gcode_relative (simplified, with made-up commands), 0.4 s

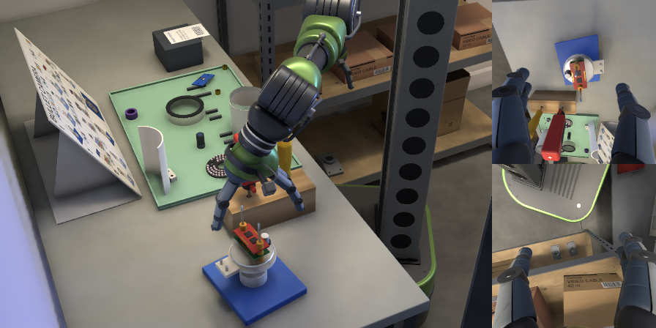R 115 -245 656, 6 15 -99, 91 40 12, 126, tips 0 -75 146, 12 74 147, -12 74 147. L 227 784 1066, -5 -3 -100, 91 40 -6, 126, tips 0 75 146, 12 -73 147, -12 -74 147. Base. Camera 106 1667 1902, 12 -77 -63, -99 -12 -4

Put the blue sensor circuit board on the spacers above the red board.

T2 G91 G1 X8.1 Y-49.6 Z25.2 A0.3 B0.8 C-1.0 S99.8
T2 M100 (thumb) 0.0 -18.6 -0.2
T2 M100 (index) 0.0 18.1 0.1
T2 M100 (middle) 0.0 19.1 0.4
